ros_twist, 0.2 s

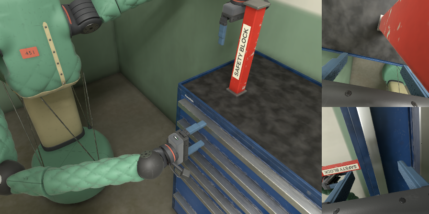R 836 314 189, 0 100 4, 0 4 -100, 90. L 691 568 418, 0 0 -100, 0 -100 0, 110. Camera 1261 -145 848, -62 43 -66, 57 82 0

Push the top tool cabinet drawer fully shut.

right_twist: {linear: {x: -0.001, y: -0.214, z: 0.002}, angular: {x: 0.00, y: -0.01, z: -0.03}}
right_gripper: {position: 0.110}
left_twist: {linear: {x: -0.003, y: -0.006, z: 0.002}, angular: {x: 0.00, y: 0.00, z: 0.00}}
left_gripper: {position: 0.110}
